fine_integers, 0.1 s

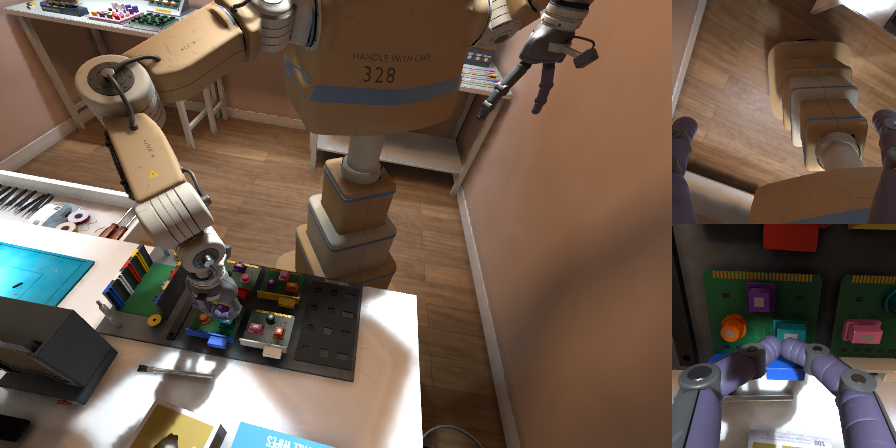R 334 -477 65, 0 0 -100, 51 86 0, 0, tips 0 -9 146, 0 4 145. L 282 144 438, 0 0 -100, 0 -100 0, 126, tips 0 75 146, 0 -74 147. Base. Camera 682 -431 689, -61 33 -72, 37 92 11
33416,-47654,6468,-8338,-30277,-22,0,0,-946,14575,0,418,14516,28178,14426,43794,-31391,-2,40,12610,0,7455,14602,0,-7401,14657,0,0,0

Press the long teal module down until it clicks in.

33667,-47182,5722,-8341,-30280,-14,0,0,-755,14469,0,325,14463,28163,14412,43792,-31390,3,29,12610,0,7455,14602,0,-7401,14657,12,5,2
